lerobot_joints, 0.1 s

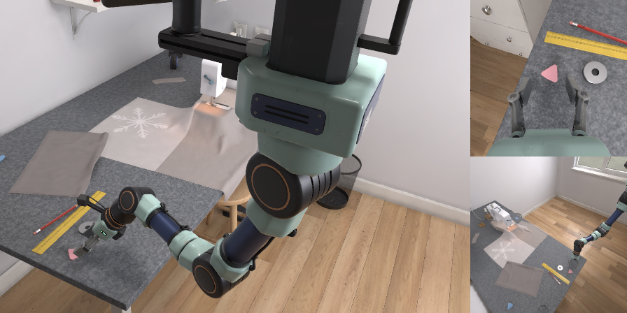R joints 19 17 80 28 -65 -45, 564 -93 56, 63 24 -74, 35 -94 0, 62. Torso joints 347. Base. Camera -139 588 969, 32 -78 -55, -90 -42 8
{"j1.pos": 19.5, "j2.pos": 16.8, "j3.pos": 79.9, "j4.pos": 28.5, "j5.pos": -65.0, "j6.pos": -44.9, "grip.pos": 65, "t1.pos": 346.8, "forward.pos": 0.0, "left.pos": 0.0, "turn_left.pos": 0.0}

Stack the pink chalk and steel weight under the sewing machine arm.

{"j1.pos": 19.5, "j2.pos": 17.2, "j3.pos": 78.1, "j4.pos": 29.9, "j5.pos": -63.2, "j6.pos": -46.7, "grip.pos": 65, "t1.pos": 346.7, "forward.pos": 0.0, "left.pos": 0.0, "turn_left.pos": 0.0}
